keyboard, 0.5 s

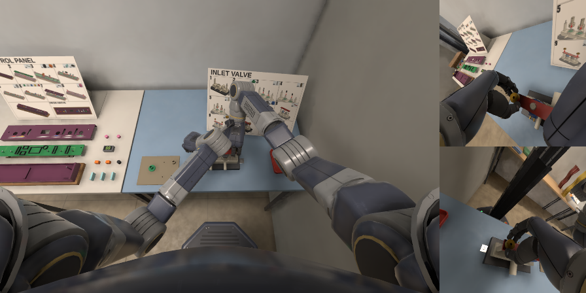R 68 688 355, -1 100 0, -18 -1 -98, 19, tips 15 29 124, 25 63 126, 6 63 126, -10 43 56, -22 42 51. L -86 688 352, 0 100 0, 77 -1 -64, 19, tips 15 -29 124, 24 -64 125, 6 -64 126, -10 -43 56, -22 -42 51. Base. Head 0 62. Camera 817, 0 88 47, 100 0 0

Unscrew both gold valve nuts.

R> e51 z12 thumb 0 -4 0 index 0 6 0 middle 0 6 0 ring 0 -3 7 little 0 -2 6 L> s1 e52 z12 thumb 0 5 0 index 0 -5 0 middle 0 -6 0 ring 0 2 7 little 0 1 4
